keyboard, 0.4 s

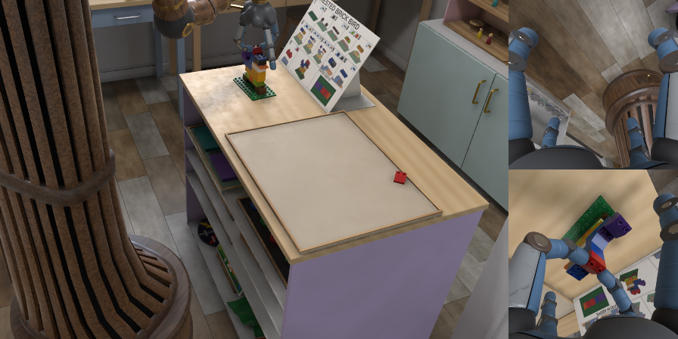R 51 858 1742, -1 100 2, 89 0 46, 26, tips 0 -23 161, 116 0 177, -1 23 161, -122 0 175. L -676 1147 1788, 0 100 0, 86 0 51, 195, tips 0 110 179, 110 0 179, 0 -110 179, -110 0 179. Base. Camera 1787, 3 62 78, 100 -5 0

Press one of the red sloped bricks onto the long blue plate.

R> d1 r9 w1 z4 thumb 0 -14 7 middle 0 20 12
